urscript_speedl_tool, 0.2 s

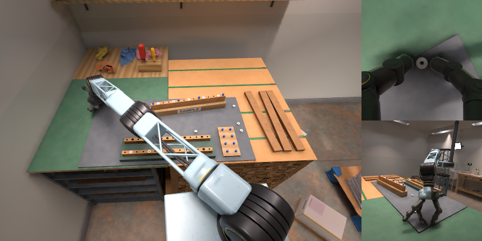R -571 903 803, -37 91 18, 46 1 89, 24, tips 0 -25 176, 30 125 157, 0 22 178, -30 125 157. Camera 939, 0 80 60, 100 0 0

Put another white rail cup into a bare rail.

speedl(in_tool([-0.010, 0.004, 0.015, 0.00, 0.00, 0.00]), a=5)
rq_move(230)
set_thumb([0.000, 0.015, 0.000])
set_index([0.000, 0.000, 0.000])
set_middle([0.000, -0.015, 0.000])
set_ring([0.000, 0.000, 0.000])
